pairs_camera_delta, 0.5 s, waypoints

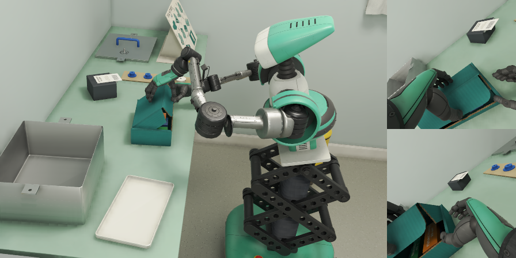R -110 -128 1932, -60 64 -48, -78 -36 50, 50, tips 20 15 124, 21 79 126, 4 79 125, -13 80 121, -27 82 110. L -128 -126 1801, -8 84 53, 100 7 4, 73, tips 14 -2 124, 21 -90 126, 4 -90 125, -13 -90 121, -27 -91 109. Base. Camera 1814, 7 -85 -53

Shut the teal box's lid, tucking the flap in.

R: position x=-2 y=+8 z=+7 rotation rx=+1.1 ry=+0.3 rz=+0.1 grip=+2 thumb thumb_x=-29 thumb_y=-2 thumb_z=-4 index index_x=+0 index_y=+0 index_z=+0 ring ring_x=+0 ring_y=+0 ring_z=+0 little little_x=-1 little_y=+0 little_z=+0 | L: position x=-18 y=+21 z=+14 rotation rx=-0.1 ry=+0.0 rz=+0.2 grip=-18 thumb thumb_x=+1 thumb_y=-8 thumb_z=+1 index index_x=+0 index_y=+3 index_z=+0 middle middle_x=+0 middle_y=+2 middle_z=+0 ring ring_x=+0 ring_y=+5 ring_z=+0 little little_x=+0 little_y=+5 little_z=+1 | base forward=+0 left=+0 turn_left=+0.0
